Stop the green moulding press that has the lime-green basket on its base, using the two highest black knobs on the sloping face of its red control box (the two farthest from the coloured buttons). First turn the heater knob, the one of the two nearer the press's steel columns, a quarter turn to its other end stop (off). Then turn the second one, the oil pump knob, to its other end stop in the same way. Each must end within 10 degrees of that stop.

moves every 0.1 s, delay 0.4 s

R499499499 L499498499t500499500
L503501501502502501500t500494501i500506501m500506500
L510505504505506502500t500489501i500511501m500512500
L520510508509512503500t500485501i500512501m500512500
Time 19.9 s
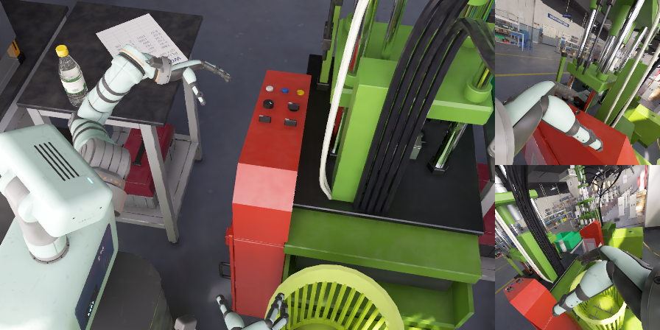C553 R508704333498547588600504500081t513490603i518589604m503590605e469744253 L487723472574544449443499418081t513510603i518411604m503411605e398765479

L530515512513517505500t500488500i500511500m500512500
L536517515515520506500t500499500i500501500m500501500e538499512
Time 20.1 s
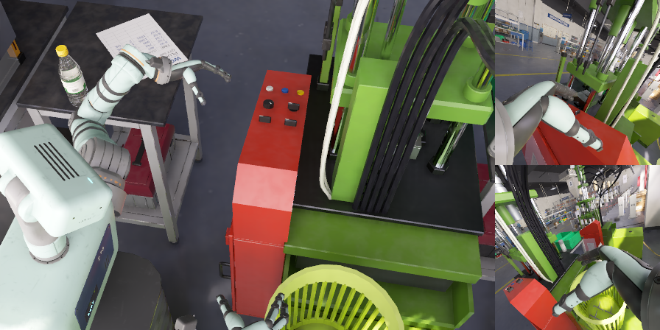C553 R508704333498547588600504500081t513490603i518589604m503590605e469744253 L488723472573545448442500419081t513508604i518413605m503412605e399764480

L539517516516520506500t500489500i500508500m500505500e542495513
L539517515517520506500t500496500i500502500m500503500e540489513
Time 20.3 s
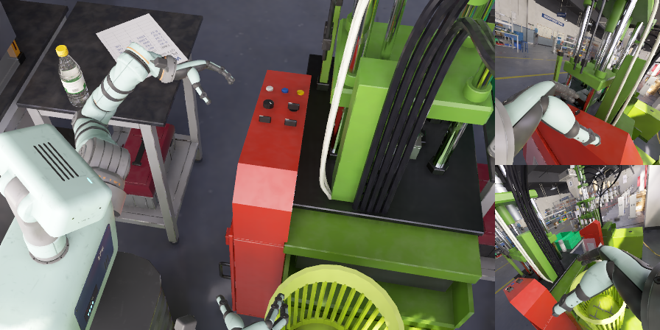C553 R508704332498547588600504500081t513490603i518589604m503590605e469744253 L491725473569548446438502422070t513502605i518420606m503419605e401765480

R498498499 L539516515517521506500i500503500m500505500e540484512
L538516514517521506500t500495500i500504500e540482509
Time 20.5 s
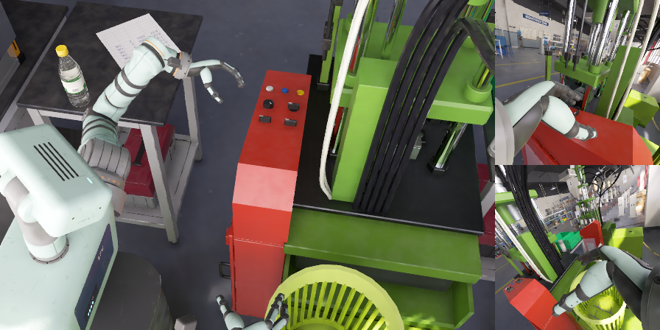C553 R508704333498547588600504500081t513490603i518589604m503590605e469744253 L500730477556559441424508436056t513495605i518426606m504425605e412765484

L537518513517520506500t501481497i500513499m500507499e540481507
L536521512517520506500t500497500i500501500m500502500e540481504
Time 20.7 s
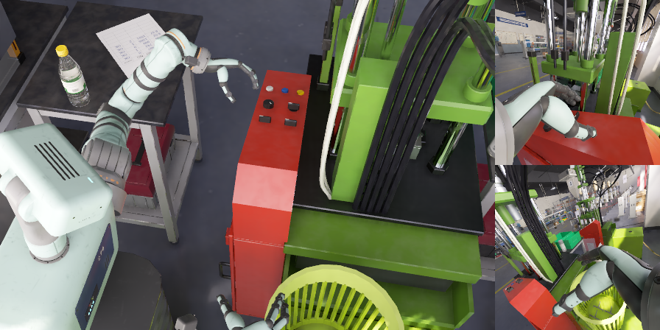C553 R508704333498547588600504500081t513490603i518589604m503590605e470744253 L509735481543569441414511450049t513490605i518429606m504427605e420763487

L534523510517521506500t500506500e540482501
L530523507517520505500i500494500
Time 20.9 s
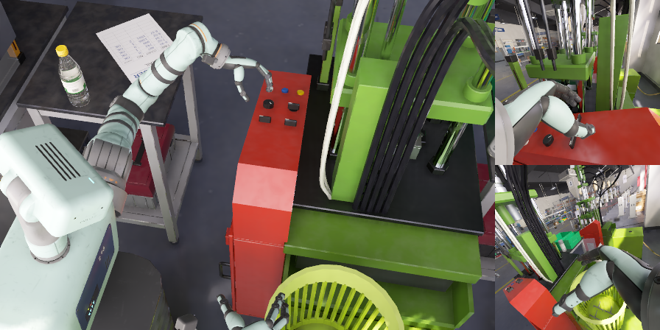C553 R508704333498547588600504500081t513490603i518589604m503590605e469743253 L517739484530577444406512467047t513489605i518430606m504429605e429758489

L524524504516518505500
L517520501513514504500t500503500
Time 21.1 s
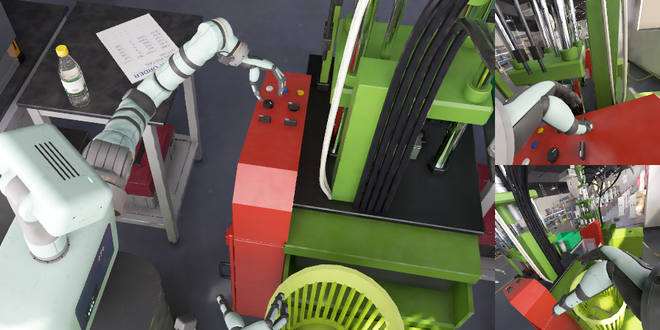C553 R508704333498547588600504500081t513490603i518589604m503590605e469744253 L525745487517585450402510483032t513479604i518437605m504433605e438754490

L510514500509510502500
L504508500505506501500
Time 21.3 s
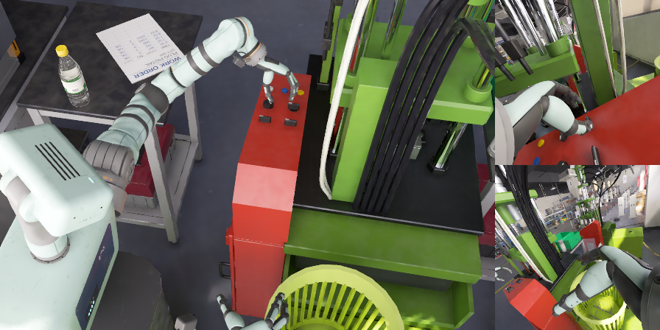C553 R508704333498547588600504500081t513490603i518589604m503590605e470744253 L532751489506591459400506501043t513487605i518432606m504432605e447750490

hold
hold
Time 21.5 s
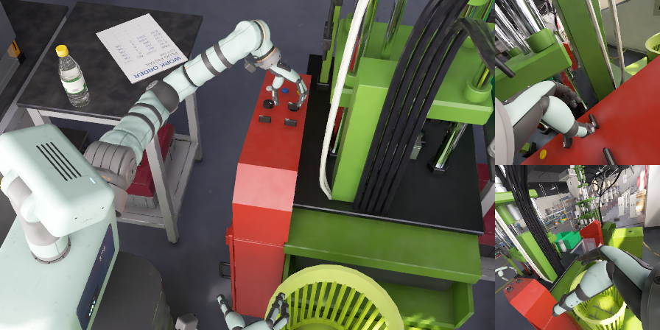C553 R508704333498547588600504500081t513490603i518589604m503590605e470743253 L536756490498595468401502513045t513489604i518431605m504431605e452748489

hold
hold
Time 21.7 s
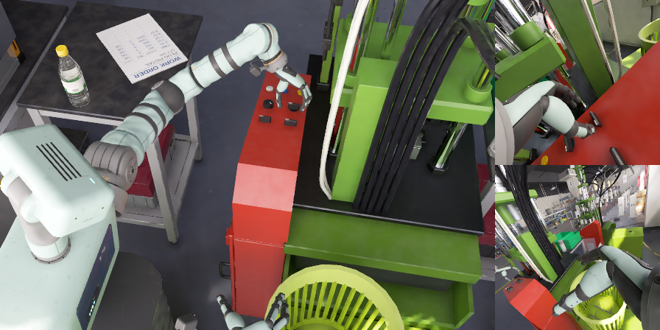C553 R508704333498547588600504500081t513490603i518589604m503590605e470743253 L537758490495596472402500518046t513490605i518431605m504431605e454748488

L499498498
L498497498
L498496498
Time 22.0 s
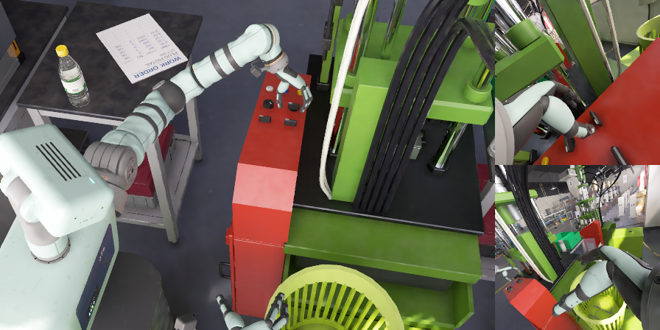C553 R508704333498547588600504500081t513490603i518589604m503590605e470743253 L537758491495596472402500518046t513490605i518431605m504431605e454748488

hold
hold
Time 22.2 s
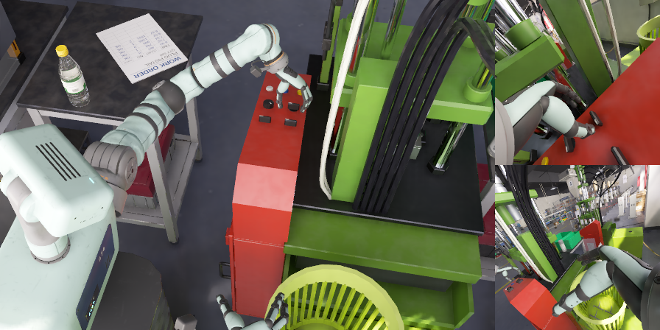C553 R508704333498547588600504500081t513490603i518589604m503590605e470743253 L537758490495596472402500518046t513490605i518431605m504431605e454748488

hold
L499506498
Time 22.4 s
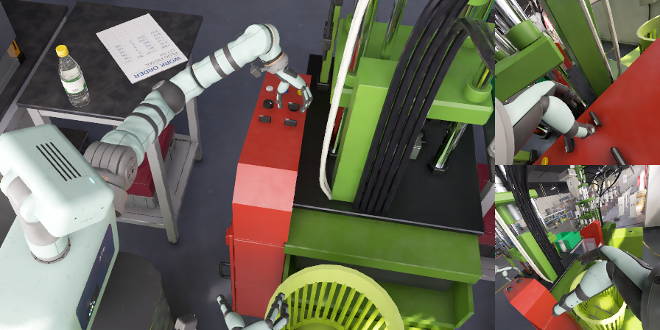C553 R508704333498547588600504500081t513490603i518589604m503590605e470743253 L537758490495596472402500518046t513490605i518431605m504431605e454748488

L499514496
L499519495
L498520494t500497500i500503500m500503500
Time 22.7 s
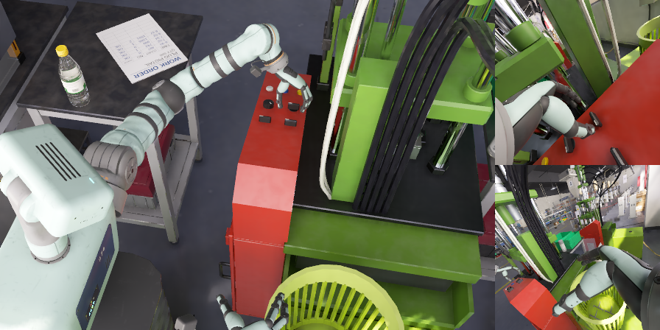C553 R508704333498547588600504500081t513490603i518589604m503590605e470743253 L537758490495596472402500518046t513490605i518431605m504431605e454748488

L498515494t500491500i500508500m500509500
L498509496t500488500i500512500m500512500
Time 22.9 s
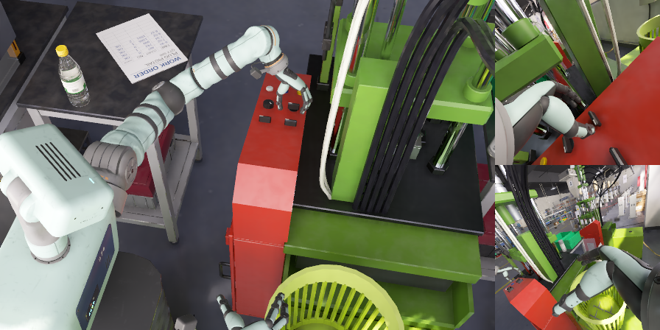C553 R508704333498547588600504500081t513490603i518589604m503590605e470743253 L537761489495596472402500518046t513490605i518431605m504431605e454750488

L498504498t500498500i500502500m500501500
Lt500493499i500504499m500501499
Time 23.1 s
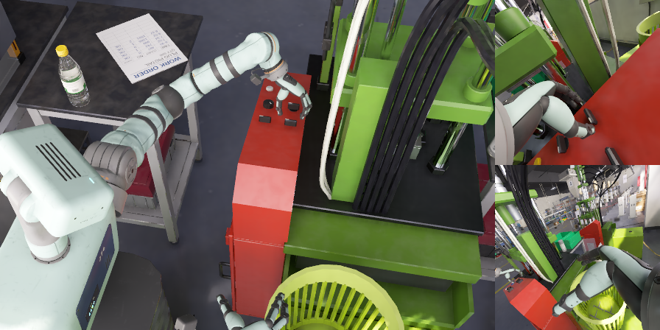C553 R508704333498547588600504500081t513490603i518589604m503590605e470743253 L537765489495596472402500518046t513490605i518431605m504432605e453752488

Lt501486496i499509497m500503498
Lt501481495i499513497m500506498
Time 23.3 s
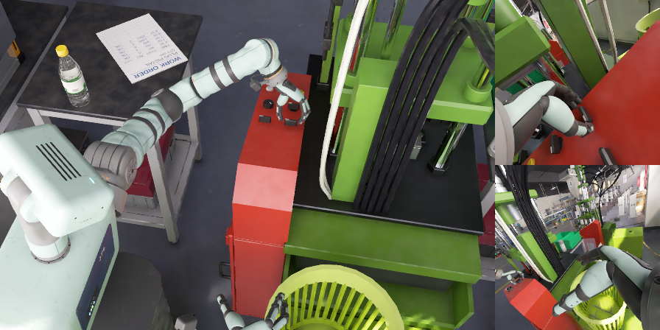C553 R508704333498547588600504500081t513490603i518589604m503590605e470743253 L537769488495596472402500518032t513483605i518438606m504439606e452755487

L499498499t501489497i500508498m500503499
L499498499500498501500t501488497i500511498m500503499
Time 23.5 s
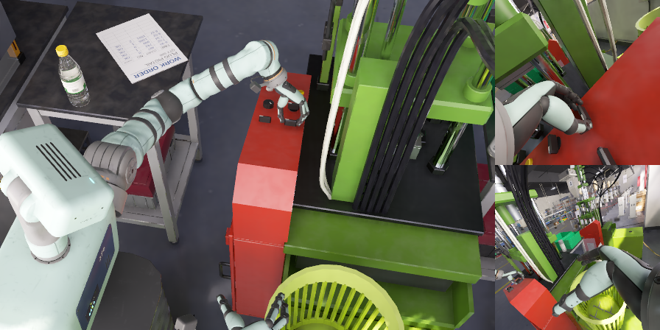C553 R508704333498547588600504500081t513490603i518589604m503590605e470743253 L537769487495596472402500518031t513482605i518438606m503439605e452755487

L499498499501487504500m500502500e497501500
L499498499502475507500
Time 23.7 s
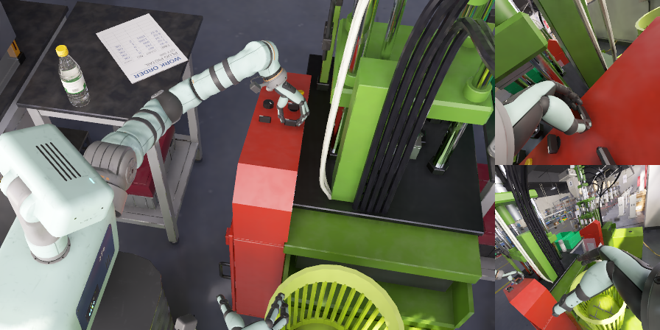C553 R508704333498547588600504500081t513490603i518589604m503590605e470743253 L537769487495596472402500518028t513480604i518438605m503441604e452755487

L499498499502462511500t502487497m500502500
L499498499502453513500t503486497i499511498e493471511
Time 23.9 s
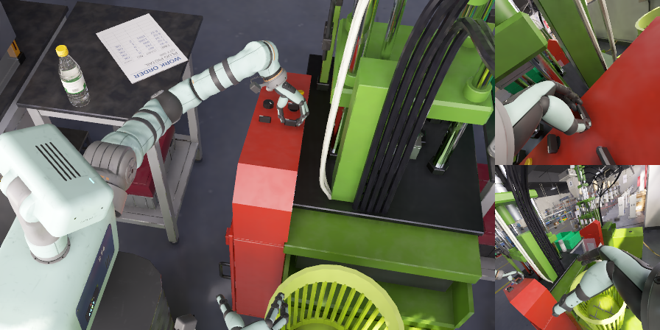C553 R508704333498547588600504500081t513490603i518589604m503590605e470743253 L537769487495596472401500517027t513480604i518439605m503442604e452755487

L499498499503450514500t504485496i499512497
L500498499503449515500t504483496i498514497m500502500e513452505
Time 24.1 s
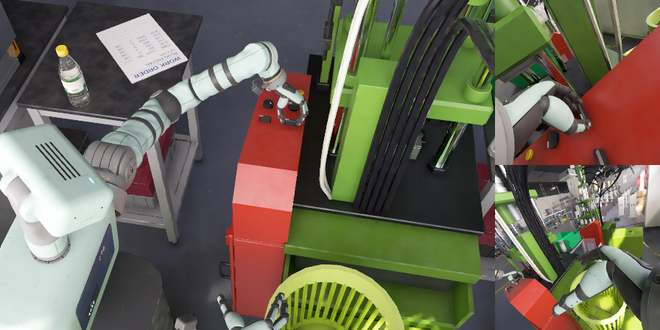C553 R508704333498547588600504500081t513490603i518589604m503590605e469743253 L537769487495596472400494498026t511480604i519439605m503443604e450755487

L500499499502449514500t504483495m500502499
L499499499502451513500t503487497i499511498e529459492
